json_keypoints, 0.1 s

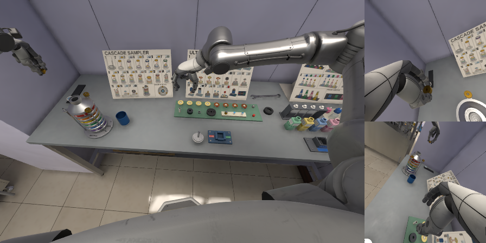R 599 -102 1073, 0 0 -100, 51 86 0, 57, tips 13 14 134, 25 88 136, 7 88 135, -11 44 71. L 717 488 1155, 0 0 -100, -96 -26 0, 16, tips 16 -34 134, 27 -67 135, 7 -65 135, -11 -47 60. Base. Camera 126 -13 1483, 58 -9 -81, -16 -99 0
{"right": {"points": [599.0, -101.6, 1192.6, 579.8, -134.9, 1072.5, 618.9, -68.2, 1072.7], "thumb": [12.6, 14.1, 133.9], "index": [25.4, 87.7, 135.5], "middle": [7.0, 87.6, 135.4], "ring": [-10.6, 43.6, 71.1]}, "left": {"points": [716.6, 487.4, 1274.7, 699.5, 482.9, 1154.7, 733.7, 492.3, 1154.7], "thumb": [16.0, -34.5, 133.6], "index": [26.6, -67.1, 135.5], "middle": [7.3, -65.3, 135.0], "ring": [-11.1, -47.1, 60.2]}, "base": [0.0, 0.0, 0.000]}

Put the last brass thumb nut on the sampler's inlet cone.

{"right": {"points": [600.0, -100.8, 1192.0, 580.8, -134.1, 1072.0, 619.8, -67.4, 1072.1], "thumb": [12.5, 14.3, 133.8], "index": [25.4, 87.6, 135.6], "middle": [7.0, 86.8, 135.4], "ring": [-10.6, 43.5, 71.2]}, "left": {"points": [718.2, 487.8, 1274.2, 707.9, 485.2, 1154.3, 727.9, 490.7, 1154.2], "thumb": [16.0, -54.1, 127.0], "index": [23.7, -54.6, 131.3], "middle": [6.1, -57.3, 131.0], "ring": [-11.1, -46.4, 60.3]}, "base": [-30.5, -29.7, 0.032]}
